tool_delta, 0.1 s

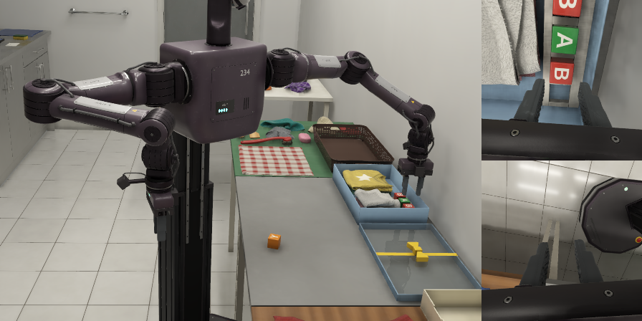R -175 694 1249, 0 100 0, -32 0 95, 30. L 644 810 1823, 0 100 -1, 100 0 6, 40. Base. Camera 1705, 2 37 93, 100 -4 0

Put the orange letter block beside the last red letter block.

R500500500500500500500 L496494498500500500500 B500500500
